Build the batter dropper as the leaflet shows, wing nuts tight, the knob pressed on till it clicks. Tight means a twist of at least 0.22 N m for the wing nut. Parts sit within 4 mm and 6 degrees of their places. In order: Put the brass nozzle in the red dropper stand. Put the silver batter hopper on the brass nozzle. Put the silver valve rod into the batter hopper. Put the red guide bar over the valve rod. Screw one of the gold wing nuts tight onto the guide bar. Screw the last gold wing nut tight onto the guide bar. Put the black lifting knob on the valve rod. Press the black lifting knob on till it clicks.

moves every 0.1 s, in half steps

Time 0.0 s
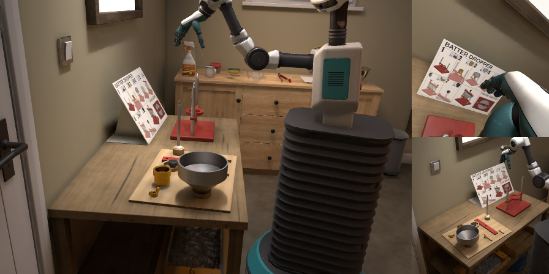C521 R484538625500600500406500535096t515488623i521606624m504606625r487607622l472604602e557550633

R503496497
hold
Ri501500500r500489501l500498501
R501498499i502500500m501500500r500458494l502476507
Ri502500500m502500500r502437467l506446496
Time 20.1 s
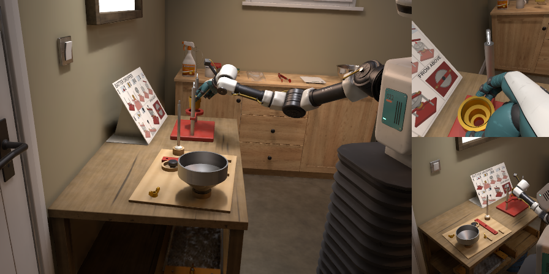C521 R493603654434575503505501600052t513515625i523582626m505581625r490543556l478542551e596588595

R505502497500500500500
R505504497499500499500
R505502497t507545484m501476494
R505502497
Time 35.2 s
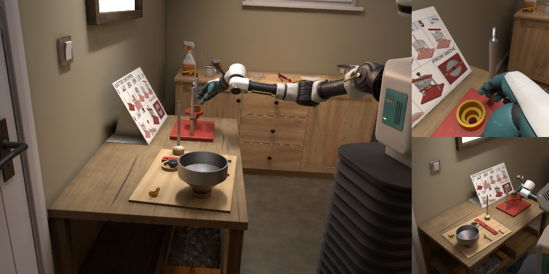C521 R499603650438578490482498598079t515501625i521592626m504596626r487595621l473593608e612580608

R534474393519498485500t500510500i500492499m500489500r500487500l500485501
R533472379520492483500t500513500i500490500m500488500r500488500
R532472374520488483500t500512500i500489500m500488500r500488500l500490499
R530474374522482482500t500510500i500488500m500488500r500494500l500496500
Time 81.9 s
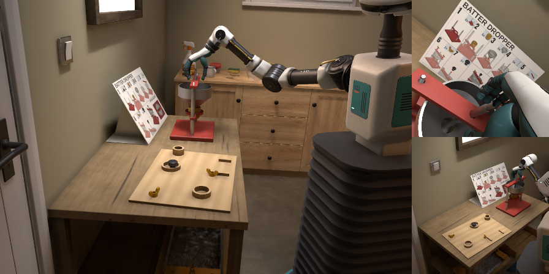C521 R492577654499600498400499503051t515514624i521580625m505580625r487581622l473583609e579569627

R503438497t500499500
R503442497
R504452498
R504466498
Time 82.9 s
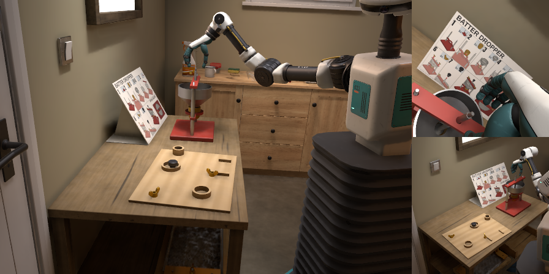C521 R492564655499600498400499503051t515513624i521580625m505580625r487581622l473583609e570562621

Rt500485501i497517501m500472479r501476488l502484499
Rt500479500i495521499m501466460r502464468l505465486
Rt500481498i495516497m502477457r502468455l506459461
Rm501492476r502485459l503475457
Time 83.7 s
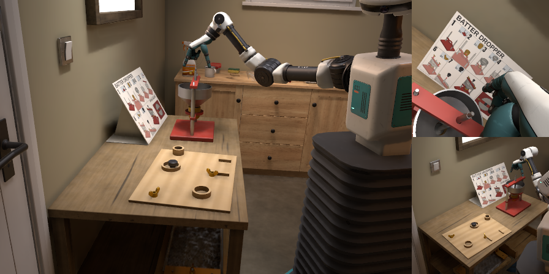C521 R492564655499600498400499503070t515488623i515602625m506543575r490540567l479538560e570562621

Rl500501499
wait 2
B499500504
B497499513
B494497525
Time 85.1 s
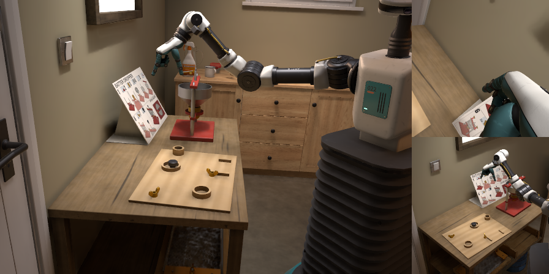C521 R464563598500600498406499466070t515488623i515602625m506543575r490540566l478539559e548562595

B482492577
B482492577
B483492572
B484493567
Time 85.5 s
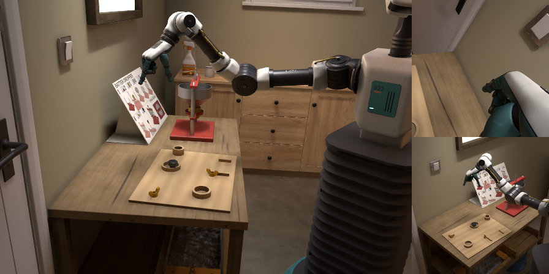C521 R457563560500600498416499446070t515488623i515602625m506543575r490540566l478539559e540562576

B485494561
B487495552
B490495543
B493496533
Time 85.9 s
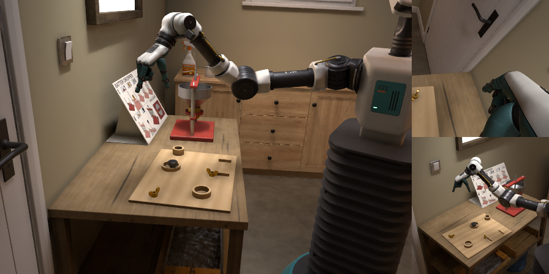C521 R458563530501600498427499432070t515488623i515602625m506543575r490540566l478539559e537562562

B495498522
B497499510
R507494501500500500500
hold
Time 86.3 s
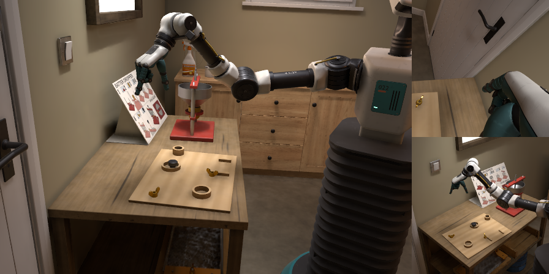C521 R459564526501600498429499430070t515488623i515602625m506543575r490540566l478539559e537562559

hold
hold
hold
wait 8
R506520490500508500500t500512501i500493500
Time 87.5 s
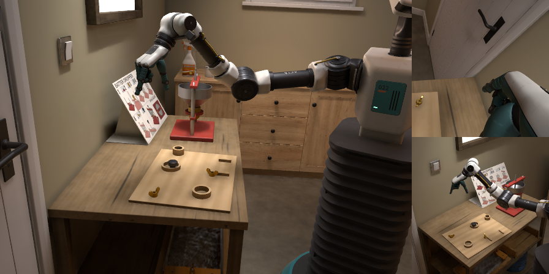C521 R459564526501600498429499430070t515488623i515602625m506543575r490540566l478539559e537562559

R509544478500518500500t500517501i500488500
R510568468500528500500t500515501i500488500
R511578464501532501500t500512500i500489500
R513588458501536501500t500514500i500487500
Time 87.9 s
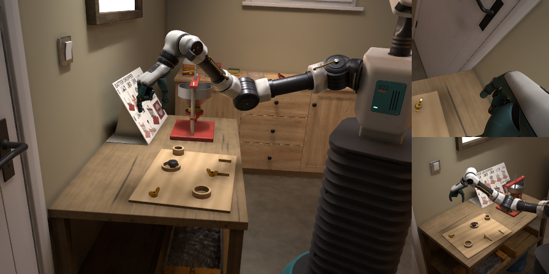C521 R460577520501600499418500443045t515506624i515588625m506543575r490540566l478539559e539573563

R513592455500538500500t500513500i500488500
R513594455500538500500t500511500i500488500
R512594454500538500500t500508500i500495500
R512594457501538501500t500501500i500495500
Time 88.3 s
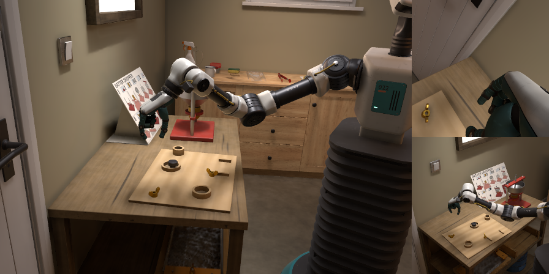C521 R462599509501600499404500471023t515521624i515574625m506543575r490540566l478539559e545586558

R512594457501538501500t500502500i500496500
R512594457501538501500i500497500m500500499
R512592457501538501500t501509498i501491498m500500498r500500498l501500499
R512582460501534501500t500503499i500496499m500501500r500501500l501500500
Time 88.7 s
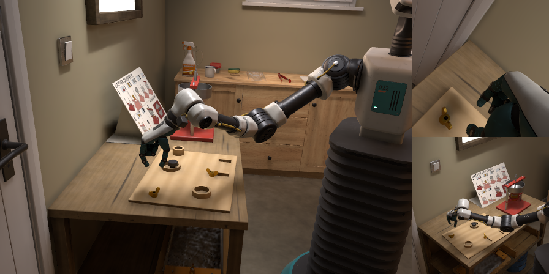C521 R464620500500600500400500498015t516525624i516567624m506543573r490540565l479539559e552596545

R509568465501528501500t500509498i501490498m500500498r500500498l501500499
R507548477500520500500t499497501i499504501m500500501r500500501l500500501
R505530486500514500500
R504512496
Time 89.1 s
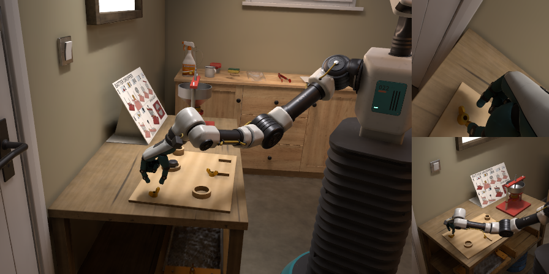C521 R464630496500600500401500512017t515525624i515569625m506543574r490540566l479539560e556598536

hold
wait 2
R503496500
R503498500
R503506500
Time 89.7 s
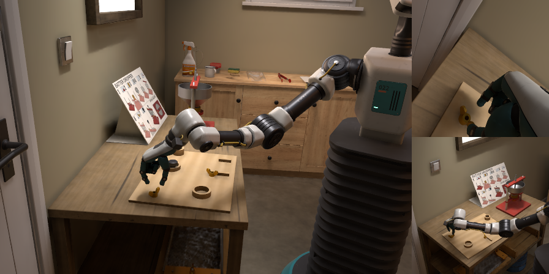C521 R464630496500600500401500512018t515524624i515570625m506543574r490540566l479539560e557598535

R501516499
R501526499
R501528499
R501528501
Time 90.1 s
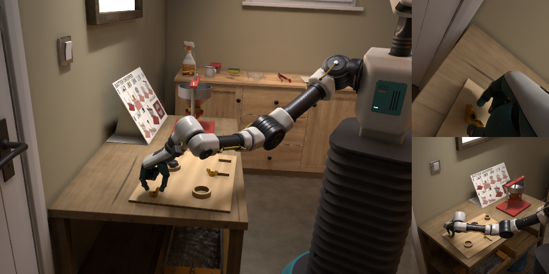C521 R464636495500600500401500512018t515524624i515570625m506543574r490540566l479539560e557599534

R501522501t500503500i500497500
R503514503t500505499i500496499l500500499
R504506501t500503500i500497500l500499500
Rt500504500i500497500l500500499
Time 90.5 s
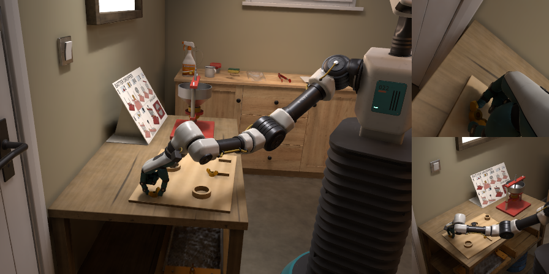C521 R464640495500600500401500512013t515527624i515567625m506543574r490540566l478539560e558600534

R503498500t500500501i500500501l501500500
Rt500503499i500497499r500500499
Rt501508498i501492498m500500497r500500497l500500498
R503494503t501510497i501490497l500500497
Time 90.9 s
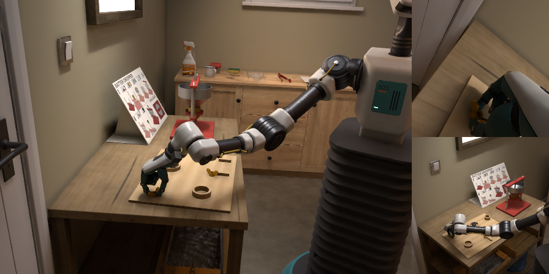C521 R464640495500600500401500512006t515532623i516562624m506543572r490540564l479539558e558600534

R503486503t501508498m500500497r500500497l501500497
R503474503m500500497r500500497l501501497
R503460500t500506499i501494499m500500497r500500497
R503452500m500500497r500500497l500500498
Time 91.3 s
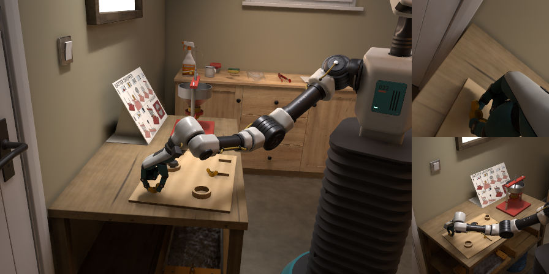C521 R464635495500600500401500512005t515532623i516562624m506543569r490540561l479540555e558599535

R503456500m500500497r500500497l500500498
R503466500t501507498i501493498m500500497l500500498
R503480500500502500500
Rt501508498i501492498m500500497r500501498l500501498
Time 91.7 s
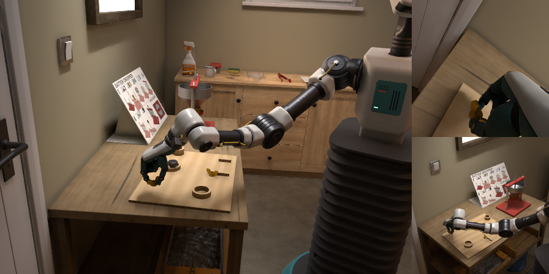C521 R464630495500600500401500512005t515533624i516562625m506543565r490540558l479540552e557598534

R504496501
hold
Rt500508498m500502499r499501499l500501500
R500484506
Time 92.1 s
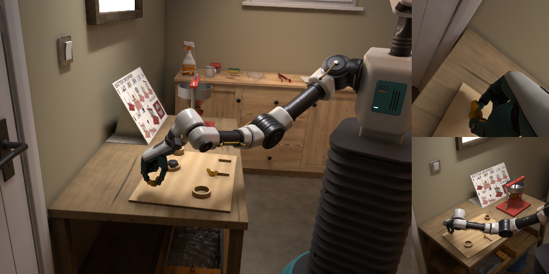C521 R464630495500600500401500513005t515533624i516562625m506544563r490541556l478541551e557598534

R496462513500498500500
R493436520i501491498r500502499
R490418529
R489408530500498500500
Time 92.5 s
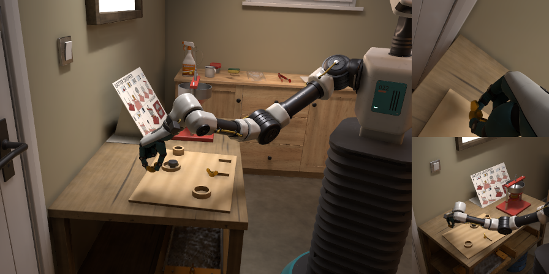C521 R462619499500600500401500512006t515533624i516562625m506545563r490543556l478542551e553595536

R489402533t501509498
R488400535500498500500
R486400536500498500500
R488398535500498500500
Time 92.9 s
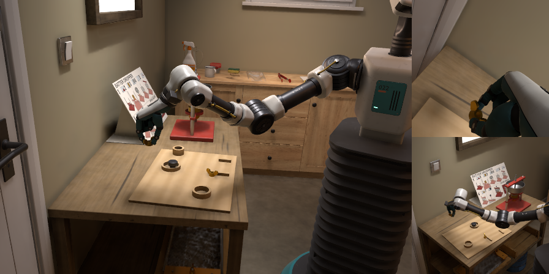C521 R459600506500600500401500510006t515533624i516562625m506545563r490543556l478542551e548586539

R488398535500498500500
R488398535500498500500
R488398535500498500500
R488400535501498501500
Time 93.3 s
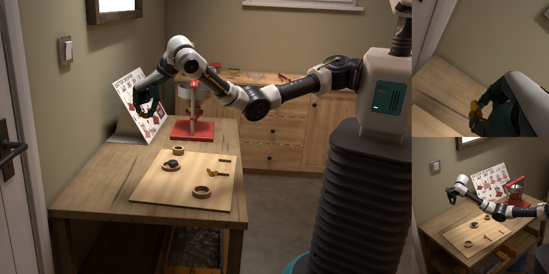C521 R456579513500600500400500509005t515533624i516562625m506545563r490543556l478542551e543574537

R488400535501498501500
R490406532500498500500
R492416527500498500500
R493434523
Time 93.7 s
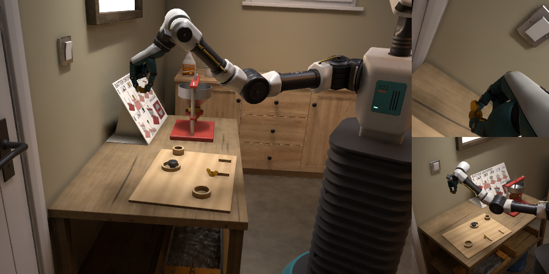C521 R453559520500600500400500507005t515533624i516562625m506545563r490543556l478542551e541559534

R497452516501498501500
R500472508
R503486503
hold
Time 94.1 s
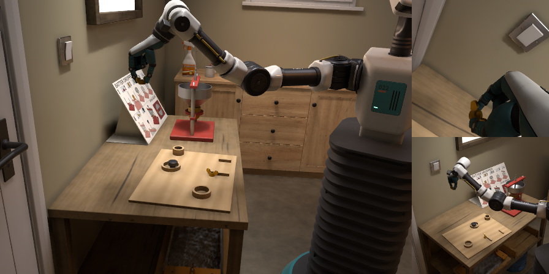C521 R452555522500600501400500506005t515533624i516562625m506545563r490543556l478542551e540552533

R504496501
R504496501499500501500
hold
hold
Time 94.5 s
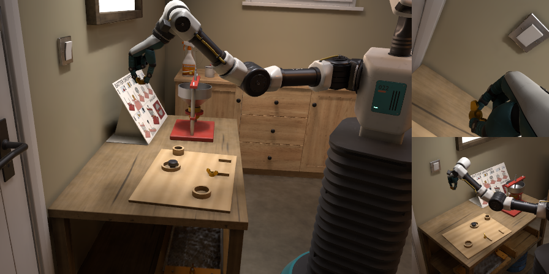C521 R452555522500600500400500506005t515533624i516562625m506545563r490543556l478542551e540552533

hold
B497500493
B492499480
B486498465
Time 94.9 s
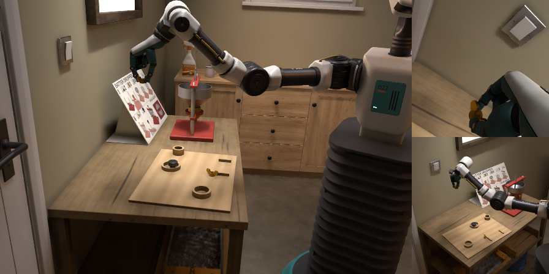C521 R452555531500600501401500510005t515533624i516562625m506545563r490543556l478542551e541553538

B481498453
B477497442
B474497434
B472497429
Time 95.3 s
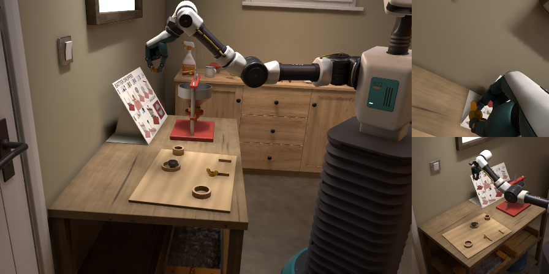C521 R458555580500600500404500528005t515533624i516562625m506545563r490543556l478542551e546553567

B472498428
B472498428
B473498431
Rt502509498i501490497 B476498438
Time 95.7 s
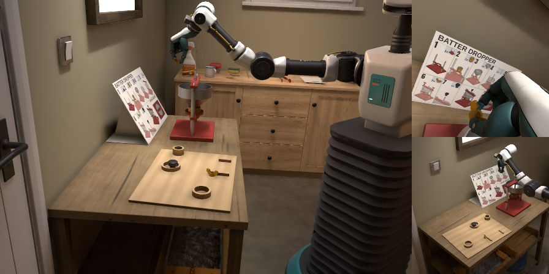C521 R476555633500600500412500548005t515533624i516562625m506545563r490543556l478542551e559553602

B479498447
B484498459
B489498472
B495499486
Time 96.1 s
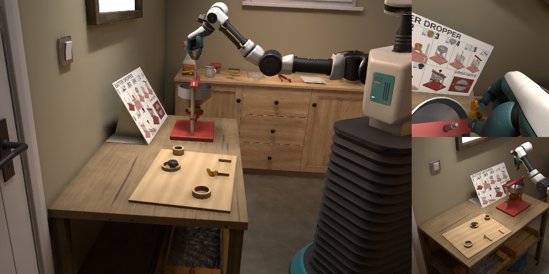C521 R490555659500600500418500557005t516533624i515561625m506545563r490543556l478542551e571552622

hold
hold
Rt500509497
hold
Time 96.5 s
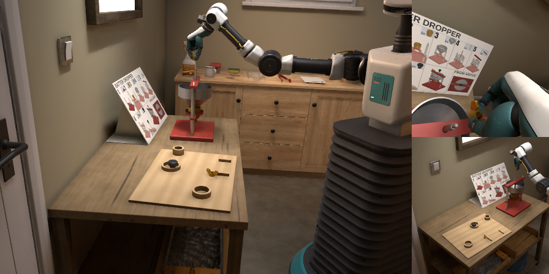C521 R489555658500600501418500557005t516533624i515562625m506545563r490543556l478542551e571552622

hold
hold
hold
hold
R507510517
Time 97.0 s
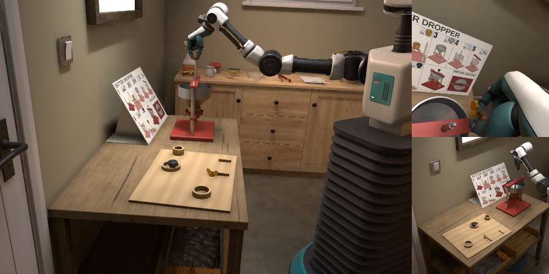C521 R490555659500600501418500557005t516533624i515562625m506545563r490543556l478542551e572552623

R511526536500498500500
R513544557
R512550564500496500500
R512550562t499508498
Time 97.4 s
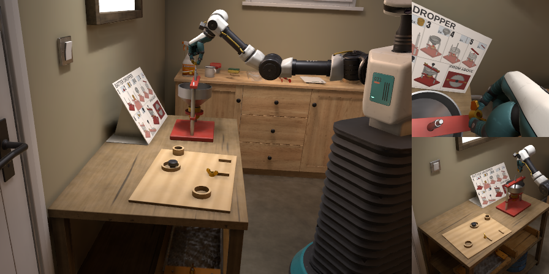C521 R491563669500600500417500556005t516533624i515562625m506545563r490543556l478542551e574558631

R512542553500496500500
R511530539
R510518525
R506506511
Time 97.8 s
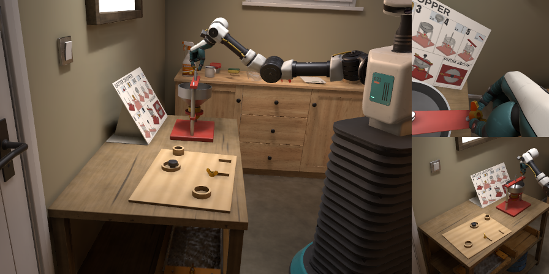C521 R492571678501600500416500554006t514533624i516561625m506545563r490543556l478542551e578562638

hold
R504496498
hold
hold
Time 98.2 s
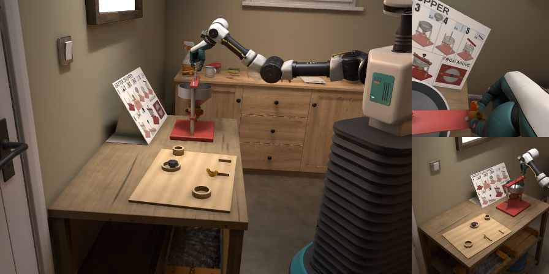C521 R493572678500600500416500555006t514533624i516561625m506545563r490543556l478542551e578562638

R504498498
R504502498
R504504498t501509497
R506506500
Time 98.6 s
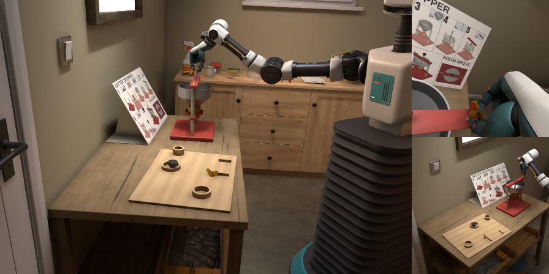C521 R492573678500600500416500555006t515533624i516561625m506545563r490543556l478542551e578563639

R506506500
R506506500
R504504498
R504506498
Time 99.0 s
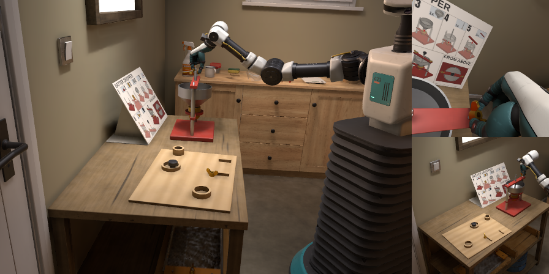C521 R493575679500600500416500555006t515533624i516561625m506545563r490543556l478542551e579564640

R504506498
R506506500
R506506500
R504508498
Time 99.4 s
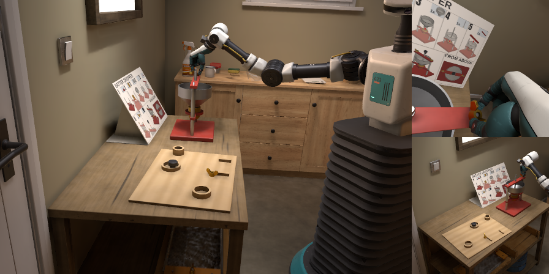C521 R493577678500600500416500555006t515533624i516561625m506545563r490543556l478542551e580566641

R506508500
R506510500
R503496500
hold
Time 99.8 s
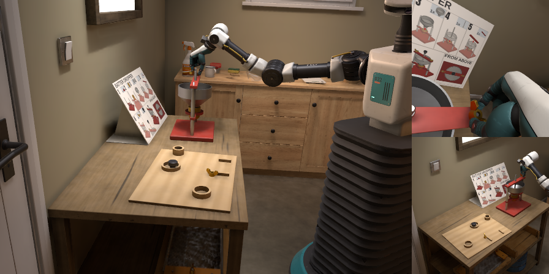C521 R492577678500600500416500555005t515533624i516561625m506545563r490543556l478542551e580566641

hold
hold
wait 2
R511492497t500505499i500495499
R521486495t500501500i500499500
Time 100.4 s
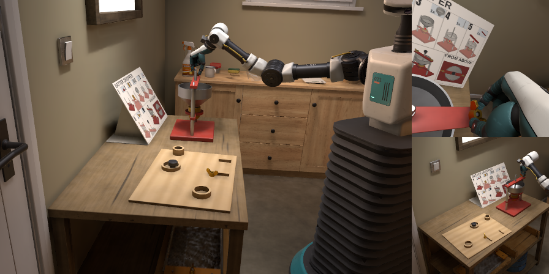C521 R493576678500600501416500555005t515534624i515563626m506545563r490543556l478542551e580566641

R527486503t500497500i500501500
R533490514499500501500t500493500i500501499
R549492511t500488500i500506498m500500502r500499502l500499501
R556494497t500486501i500512499m500498506r500496503l500500503
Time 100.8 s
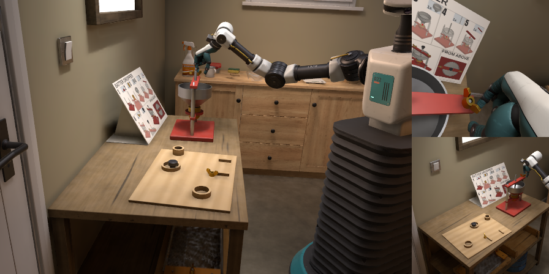C521 R500575680500600500416499555017t515525624i515569625m506545564r490542557l478541552e586570650

R546496469i500510500m500499504r500499505l500499504
R525498448m500500506r500499504
R495500442t500498500m500500506r500501505l501498505
R469498451r500499505l501498503
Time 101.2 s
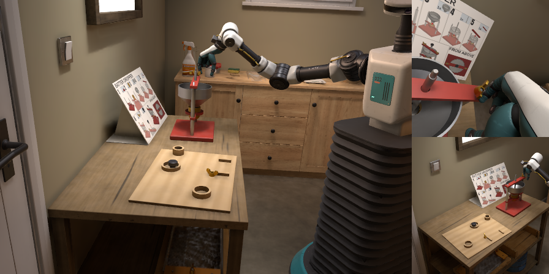C521 R503575672499600500417499555029t515517625i514578625m506544572r490541563l478540557e592573656

R450498474i501498500m500499503l501499503
R446498500r500500502
R461498532m500500501r500500501
R483498552l500500501
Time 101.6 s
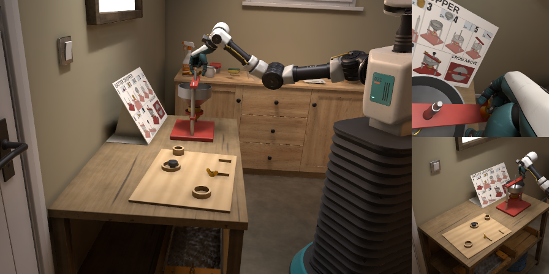C521 R493576673500600499416500554027t515517625i516574625m506543574r490540566l479539559e580569640

R516496557i500503501
R542496546
R559494518i499503500
R560494487
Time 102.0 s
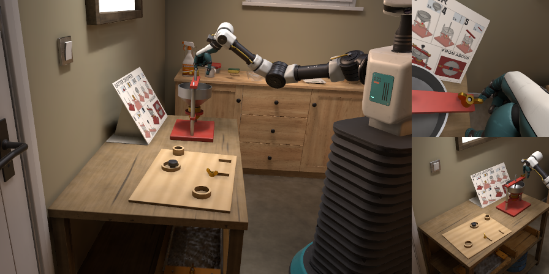C521 R501576680500600500416500555030t515517625i515580626m506543574r490540566l478539560e587570651

R543496455
R519496439i500497500
R487498443i500495500
R462498458i501495500
